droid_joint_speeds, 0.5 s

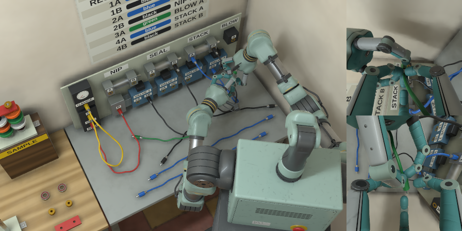R joints 61 -15 -38 60 78 -124 71, 580 140 253, 12 26 -96, 93 31 20, 41, tips 0 -29 133, 25 14 133, -25 14 133. L joints 2 6 2 113 65 -44 4, 563 153 255, 89 -45 -3, -28 -49 -82, 5, tips 0 10 133, 9 -6 133, -9 -6 134. Torso joints 509. Base. Camera -520 226 1761, 50 7 -86, 13 -99 -1

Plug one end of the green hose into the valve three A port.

[0.32, -0.02, -0.12, -0.12, 0.38, -0.10, 0.12, 0.71, 0.000, 0.000, 0.000, 0.000, 0.000, 0.000, 0.000, 0.000, 0.000, -0.04, 0.02, -0.03, -0.01, 0.01, 0.16, -0.26, 1.00, 0.000, 0.000, 0.000, 0.000, 0.000, 0.000, 0.000, 0.000, 0.000, 0.002, 0.000, 0.000, 0.000]
